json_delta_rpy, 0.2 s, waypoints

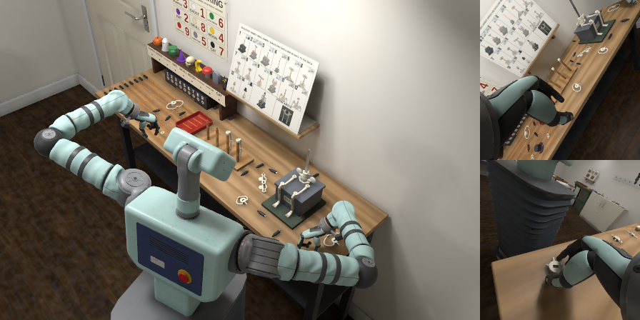R 371 -269 14, -37 -10 -92, -26 96 1, 21, tips 13 16 105, 13 63 106, 5 36 62. L 404 425 250, 0 -1 -100, -82 57 0, 14, tips 13 -21 105, 13 -58 106, 6 -37 62. Base. Camera -630 -553 1409, 64 36 -68, 50 -87 1

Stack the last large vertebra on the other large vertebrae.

{"right": {"position": {"x": -0.3, "y": 0.6, "z": -0.5}, "grip": 0.16, "thumb": {"thumb_x": 0.0, "thumb_y": 6.0, "thumb_z": 0.0}, "index": {"index_x": 0.0, "index_y": -7.0, "index_z": 0.0}, "middle": {"middle_x": 0.0, "middle_y": 0.1, "middle_z": -0.5}}, "left": {"position": {"x": -0.2, "y": 0.0, "z": 0.1}, "thumb": {"thumb_x": 0.2, "thumb_y": -0.3, "thumb_z": 0.0}, "index": {"index_x": 0.0, "index_y": 0.1, "index_z": 0.0}, "middle": {"middle_x": 0.0, "middle_y": 0.0, "middle_z": 0.2}}}
